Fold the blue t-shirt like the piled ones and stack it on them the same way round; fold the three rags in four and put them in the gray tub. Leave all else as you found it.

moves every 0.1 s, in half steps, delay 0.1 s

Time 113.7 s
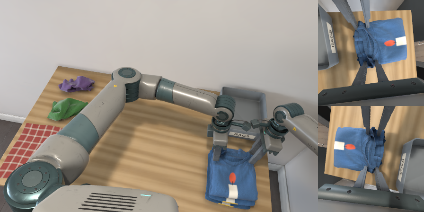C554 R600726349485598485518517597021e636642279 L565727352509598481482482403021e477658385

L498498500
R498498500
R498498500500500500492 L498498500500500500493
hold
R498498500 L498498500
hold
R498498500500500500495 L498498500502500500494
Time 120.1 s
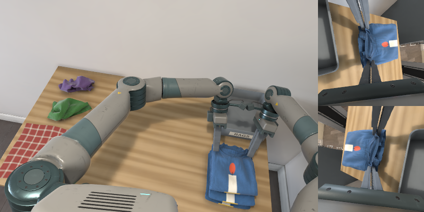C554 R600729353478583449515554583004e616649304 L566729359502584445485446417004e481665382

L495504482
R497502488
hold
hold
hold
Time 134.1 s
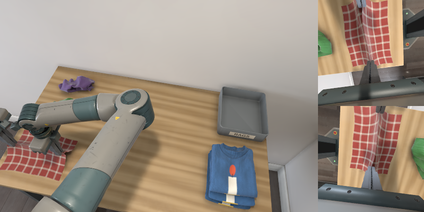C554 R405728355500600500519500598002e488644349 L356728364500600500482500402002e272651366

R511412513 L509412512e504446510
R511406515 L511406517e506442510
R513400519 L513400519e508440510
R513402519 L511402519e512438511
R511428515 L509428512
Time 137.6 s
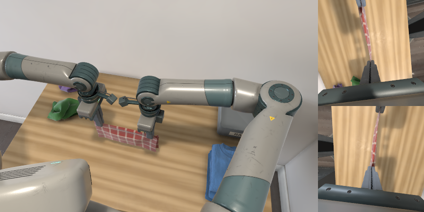C554 R498703360500600500526500597002e580624341 L449703373500600500475500403002e365634379

hold
hold
hold
hold
R527500533500498500500 L525500529500498500500
R551500568500496500500 L549500560
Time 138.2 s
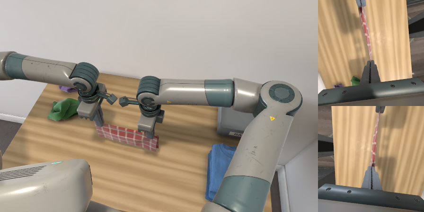C554 R498703360500600500526500597002e580624341 L449703373500600500475500403002e365634379

R574504595500496500500 L568502583500496500500
R580508600500494500500 L576506590502494500500
R576510592502494500500 L570508581502494500500
R566512581502494498500 L563510571502494500500
R555514563502494498500 L552514554502494500500
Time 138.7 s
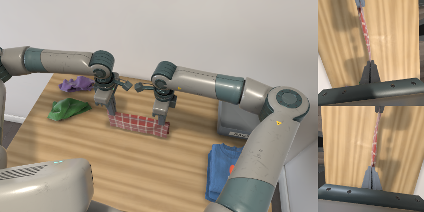C554 R511704378500600499523501597002e585627338 L461704389500600499478499403002e377635384

R546516546502494498500 L542518540502494500500
R533522526504494498500 L529524521504494498500
R520530507506496498500e508514494 L518528505506496498500e516512503
R507538486506498498500e508516494 L507538484508498498500
R497544470508498498500 L497544470510500498500
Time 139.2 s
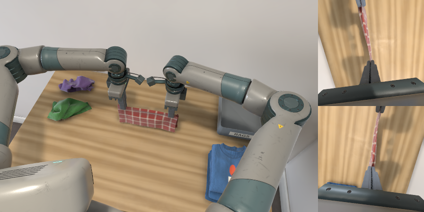C554 R520708388500600500519500598002e587630337 L470708397500600500482500402002e385638386

R492548458510500498500 L492550458510500498500
R490550452514500497500 L488548451514500497500
R490546450518500497500 L488546449518500497500
R490544448522500495500 L488544447522500495500
R490538448524500495500 L488538449524500495500
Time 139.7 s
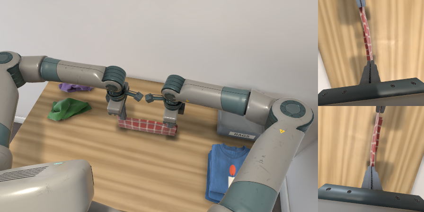C554 R519718380502600509518491598002e591634335 L469718389502600509482510402002e383643385

R490536448524500495500 L488536447524500495500
R490534448524500495500 L488534449524500495500
R490534448526500493500 L488534449524500495500e510534496
R490534450528500493500 L488534449526500495500e520536497
R490532450528500493500 L488532449530500495500e526546497
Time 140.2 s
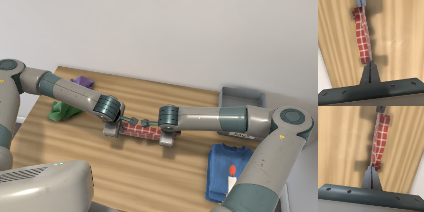C554 R517726370505596527517473595002e593641332 L467726379505596527482527405002e383650384

R490532450530500493500 L490532450532500495500e534556498
R490532452530500493500 L490530452532500495500
R490530456532500493500 L492528456530500493500
R492526458530500493500 L492526458530500493500
R492522462528500493500 L492522462528500495500
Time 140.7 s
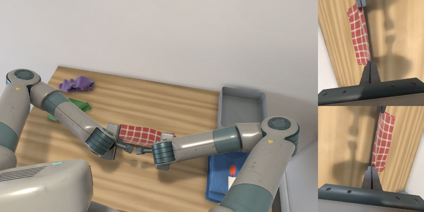C554 R515733360508588547516452586002e591653333 L465733369509588547484548414002e390662383

R490518463526500493500e467554513 L492520464526500495500
R485518467524502495500e432502551 L493518470524498495500
R493514472522500495500e404446580 L495514474522500495500
R499508484516500495500e417434574 L495508482516500497500
Re448456542 L496502490510500498500
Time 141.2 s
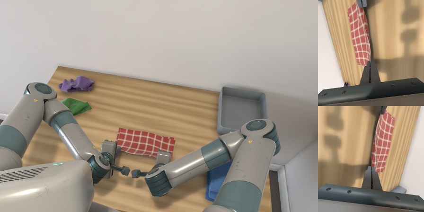C554 R513738353511577563514436575002e580660339 L464738362511577563486564424002e398675380

R504498496502502498500
hold
R502498498
hold
L498500498
